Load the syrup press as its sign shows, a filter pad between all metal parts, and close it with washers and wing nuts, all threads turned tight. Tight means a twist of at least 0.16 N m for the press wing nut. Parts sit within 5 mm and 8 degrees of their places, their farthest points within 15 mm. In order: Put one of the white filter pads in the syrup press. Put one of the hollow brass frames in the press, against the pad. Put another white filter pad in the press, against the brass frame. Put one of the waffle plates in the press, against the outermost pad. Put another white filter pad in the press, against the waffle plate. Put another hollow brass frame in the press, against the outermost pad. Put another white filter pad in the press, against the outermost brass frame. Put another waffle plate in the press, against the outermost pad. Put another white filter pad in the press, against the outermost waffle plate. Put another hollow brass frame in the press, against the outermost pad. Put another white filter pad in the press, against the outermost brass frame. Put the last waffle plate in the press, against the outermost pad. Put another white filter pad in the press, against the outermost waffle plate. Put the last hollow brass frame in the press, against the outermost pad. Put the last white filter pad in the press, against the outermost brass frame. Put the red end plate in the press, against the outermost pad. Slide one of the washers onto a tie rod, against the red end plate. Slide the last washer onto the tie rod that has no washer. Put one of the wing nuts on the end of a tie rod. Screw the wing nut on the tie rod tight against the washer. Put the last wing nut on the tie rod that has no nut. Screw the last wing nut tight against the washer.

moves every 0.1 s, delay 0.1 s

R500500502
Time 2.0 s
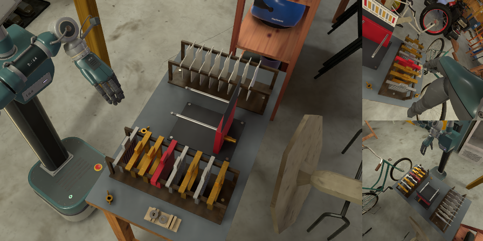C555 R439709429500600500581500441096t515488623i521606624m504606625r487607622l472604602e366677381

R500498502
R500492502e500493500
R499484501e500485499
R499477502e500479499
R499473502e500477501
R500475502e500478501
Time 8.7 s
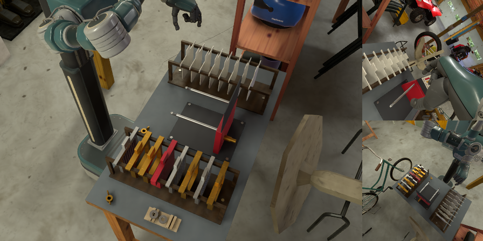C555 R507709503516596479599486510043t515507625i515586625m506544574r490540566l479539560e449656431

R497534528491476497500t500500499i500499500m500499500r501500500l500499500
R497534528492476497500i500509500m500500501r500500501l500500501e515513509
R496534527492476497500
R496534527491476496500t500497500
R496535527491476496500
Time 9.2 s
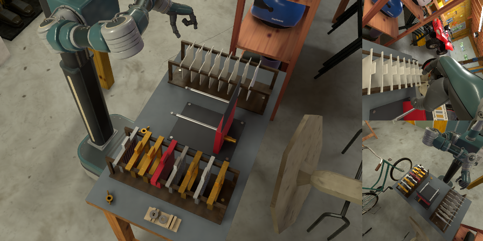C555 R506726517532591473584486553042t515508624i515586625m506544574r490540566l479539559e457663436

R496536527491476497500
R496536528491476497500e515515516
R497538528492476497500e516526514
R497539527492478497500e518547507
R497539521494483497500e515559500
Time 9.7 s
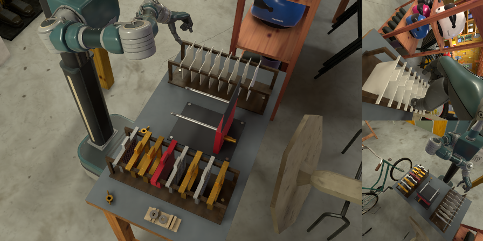C555 R506746531548584476553495585043t515507624i515586625m506544574r490540566l478539560e466673444

R497537513497489498500e508560497
R498533507499495499500e503555495
R498529503e499549494
R498525502e496543494
R499521501e494538495
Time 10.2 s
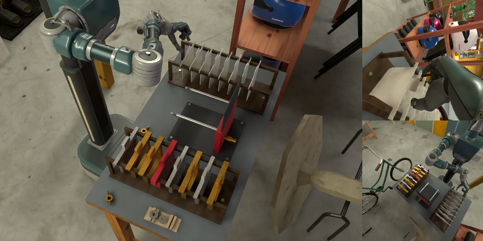C555 R506763536553582478541498591043t515507624i515586625m506544574r490540566l478539560e471702444

R499513501e495525496
Re498509498
hold
hold
hold
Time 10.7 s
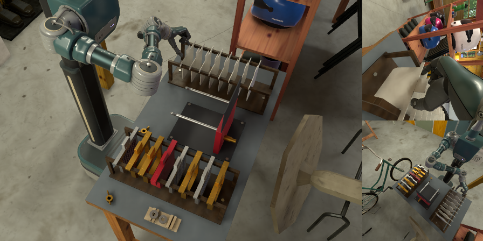C555 R506768536553582478541498591043t515507624i515586625m506544574r490540566l478539560e469713443

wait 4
R502500502e499505500
R505501503e498511500
R507502503e497514500
R507502502e497512499
hold
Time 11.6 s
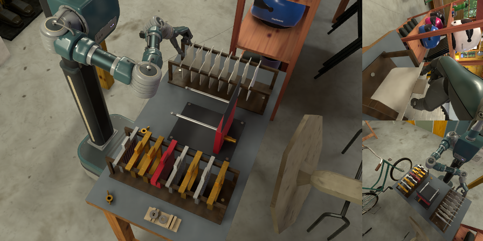C555 R508769537552582478541498591043t515507624i515586625m506544574r490540566l478539560e469716443

hold
hold
R500501500500501499500t500504500i500497500e498506499
R501501499t500509500i500491500e497508498
Rt500513500i500488500e497507498
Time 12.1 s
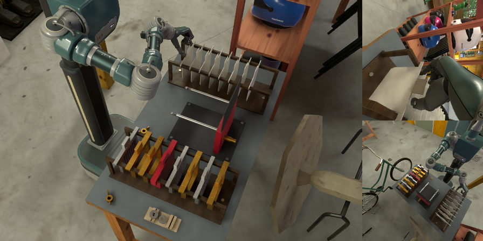C555 R509769537553582478542498591040t515509624i515585625m506544574r490540566l478539560e468719443

Rt500511500i500488500
Rt500501500i500498500m500500499
Rt500501500i500498500m500500498r500500498l500500498
Rt500501500i500498500m500500497
Rr500500498l501500498
Rm500500502r500500502l501500502
Rt500502500i500497500r500500502l500500502
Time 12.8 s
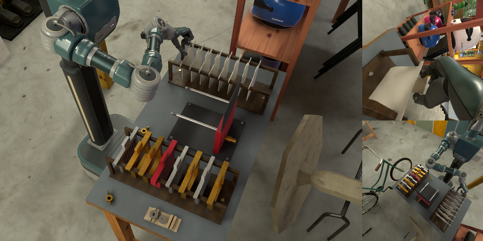C555 R509769536553582478542498591024t515519624i516573626m506544573r490540565l479539559e467721443

Rt500503500m500500501r500501500l500501500
Ri500496499m500500498r500501498l500500498
R499499501t500504499m500500497
R499494501r500500498
R499485501l500500499
R500471500m500500499
R500459500
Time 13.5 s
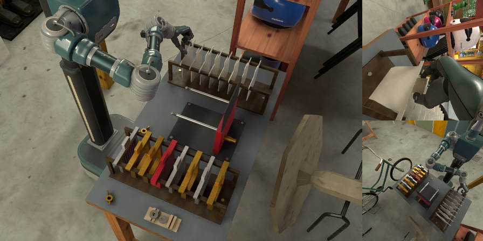C555 R509766537553582478542498591022t515520624i515572625m506544571r490541563l478539557e468719443

R500450501e504477498
R500446501
R500445501e504457499
R501446498
R504453485e491449484
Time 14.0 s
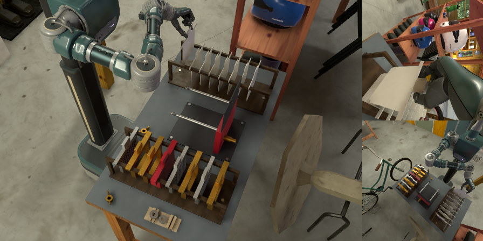C555 R509741536553582478542498591022t515520624i515572625m506544570r490541563l478539557e470704442

R508465470
R511480456
R512493450
R513499447e470515458
R513500448
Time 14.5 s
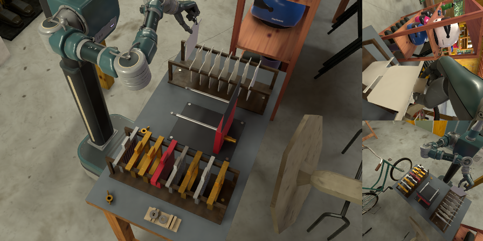C555 R513725519553582478542498591022t515520624i515572625m506544570r490541563l478539557e460690427

R513501448
R514500448
R514500448
R514499448
R514500449
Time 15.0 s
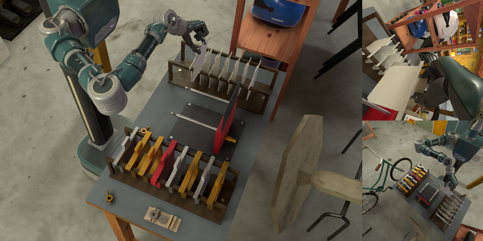C555 R520725491553582478541498591022t515520624i515572625m506544570r490541563l478539557e443695410

R514500449500500499500
R514500448
R514500448
R513506453
R511512461499500500500
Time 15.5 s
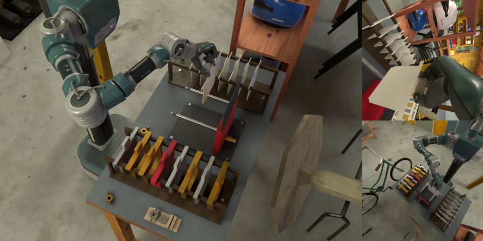C555 R527726462553582479541497591022t515520624i515572625m506544570r490541563l478539557e429699401

R506515477
R502514492e497505499
R500508500
hold
R499500501
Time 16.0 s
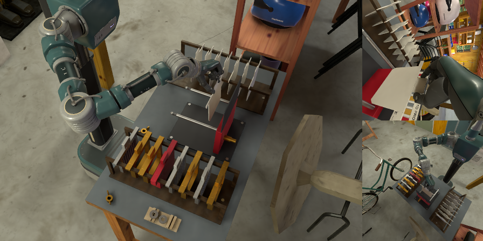C555 R530732450553582478541498591022t515520624i515572625m506544570r490541563l478539557e425702400

hold
R500501502
R500504504499500498500
R501509505498500497500
R501515504
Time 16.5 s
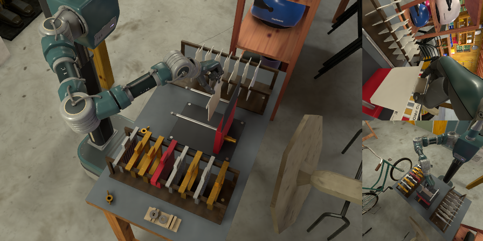C555 R530733451554581478541498591022t515520624i515572625m506544570r490541563l478539557e425703400

R502521502
R505529500500500499500
R508535497
R510539496e504517504
R510538497e506516505
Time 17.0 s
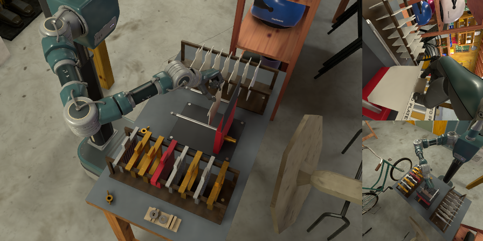C555 R532746450555580477541498591022t515520624i515572625m506544570r490541563l478539557e425709401

R509533497e506514505
R508526497
R506517498
R504511500
R502507500
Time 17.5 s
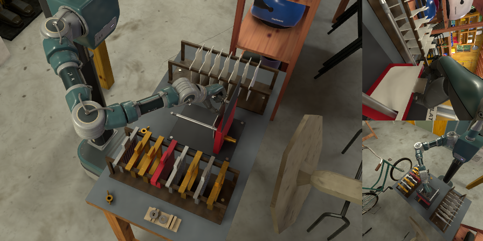C555 R537762448555580477541498591022t515520624i515572625m506544570r490541563l478539557e428716403

R501506501
hold
hold
hold
hold
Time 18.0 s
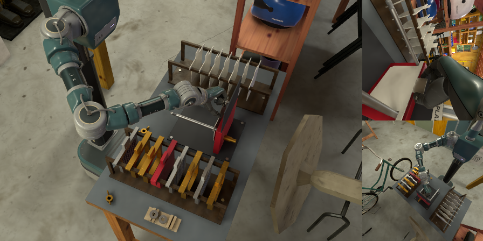C555 R538764447556580477541498591022t515520624i515572625m506544570r490541563l478539557e428717403

hold
R499499502
hold
hold
hold
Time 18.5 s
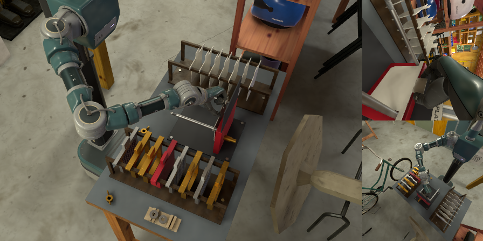C555 R538764447556580477541498591022t515520624i515572625m506544570r490541563l478539557e428717403

Rt500502500i500498500
Rt499500500i500499500
Rt500499500i500501500
Rt500498500i500502500
Rt500498500i500503500
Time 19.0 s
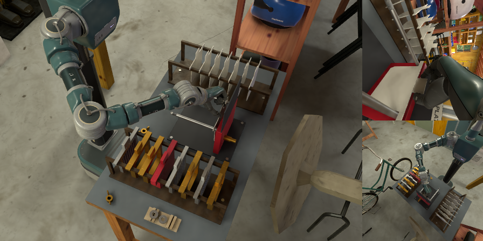C555 R538764447556580477541498591024t515519624i515573625m506544570r490541563l478539557e428717403

Rt500497500i500503500
Rt500492500i500509500m500500502r500500502l500500501
Rt500490500i500511500m500500503l500500502
Rm500500503r500500502
Rm500500502r500500502
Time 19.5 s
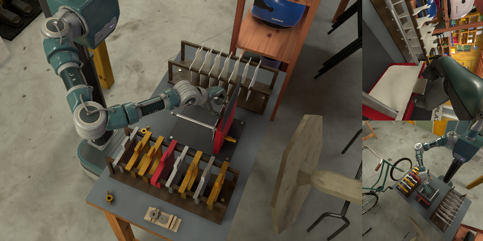C555 R538764447556580477541498591036t515511624i515582625m506543572r490541564l478539558e428717403

Rl501500501
hold
R498496502
R496491503
R491482504
R483472505500500501500
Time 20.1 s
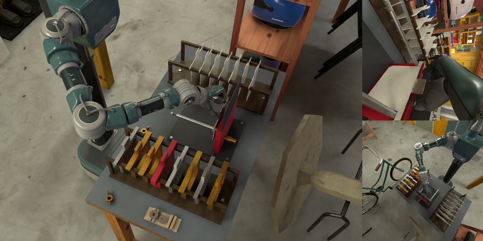C555 R537762448556580477541498591042t515507624i515586625m506543574r490541566l479539559e428717403

R473472499
R462484488
R454496479501500501500
R452501475
R453503474e448493490
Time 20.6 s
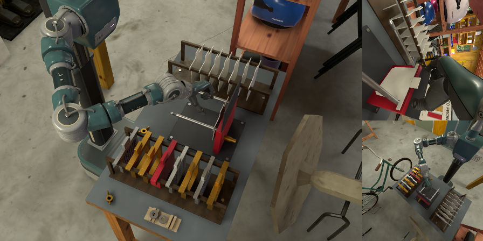C555 R522753444555580477541498591042t515507624i515586625m506543574r490541566l479539559e413712397

R454503475
R454503475500500501500
R454503475
R454503475
R454503475500500501500
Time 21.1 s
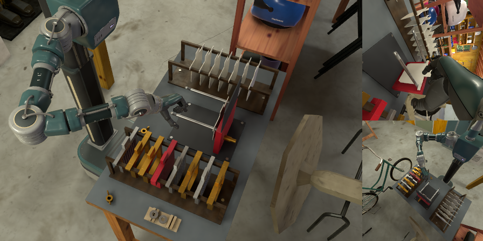C555 R497755430554581477541498591042t515507624i515586625m506543574r490541566l479539559e385709395

R454503474
R454503474
R454503475500501501500
R455505475
R463512479500500501500
